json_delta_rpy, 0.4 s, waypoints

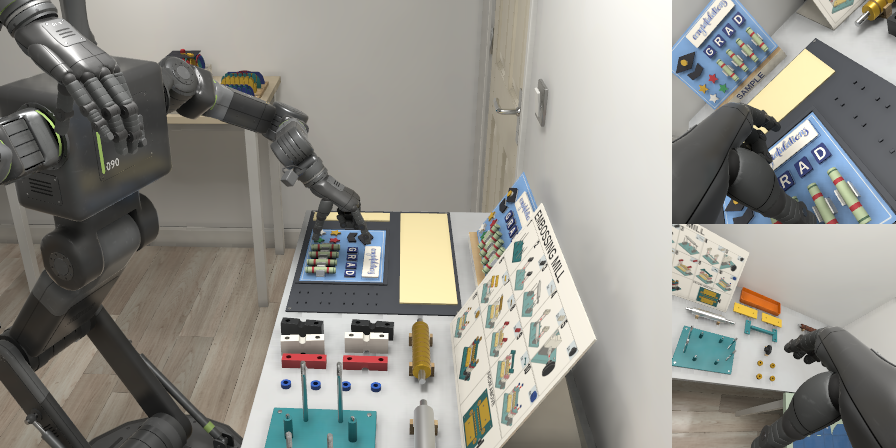R 426 -409 526, -1 0 -100, 100 0 -1, 96, tips 15 -12 123, 21 106 124, 4 106 125, -13 107 122, -28 104 102. L 418 246 77, 0 0 -100, -97 -26 0, 69, tips 15 10 124, 15 -104 124, 6 -44 74, -10 -40 66, -22 -39 59. Base. Camera 1080 -1048 818, -42 80 -44, 89 45 -2

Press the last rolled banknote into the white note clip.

{"right": {"position": {"x": -0.9, "y": 1.8, "z": 2.0}, "rotation": {"roll": -0.1, "pitch": -0.4, "yaw": -0.1}}, "left": {"position": {"x": -45.1, "y": 66.8, "z": 30.0}, "rotation": {"roll": -0.2, "pitch": 0.4, "yaw": -19.5}, "grip": 0.74, "thumb": {"thumb_x": 0.0, "thumb_y": 1.4, "thumb_z": -0.4}, "index": {"index_x": 0.3, "index_y": -1.1, "index_z": -0.5}, "middle": {"middle_x": 0.0, "middle_y": -0.3, "middle_z": -0.3}, "ring": {"ring_x": 0.0, "ring_y": -0.1, "ring_z": -0.1}, "little": {"little_x": 0.1, "little_y": -0.8, "little_z": -1.0}}}
